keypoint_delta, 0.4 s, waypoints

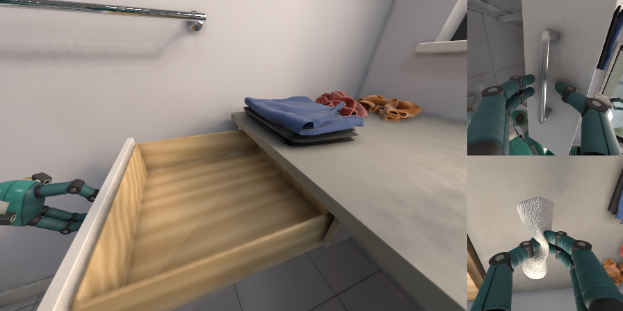R 409 -30 115, -2 100 6, -34 -6 94, 3, tips 0 -15 145, 12 5 146, -12 6 146. L -284 267 223, 83 48 30, 45 -88 16, 32, tips 0 25 146, 12 -24 146, -12 -24 147. Base. Head 14 32. Camera 977, 0 52 85, 100 0 0

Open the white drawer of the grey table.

R469499506497500509500500501t500531481i500475486m500475486 L492499496502495501498503500t500501501i500500500m500500500 B500500500 E500500
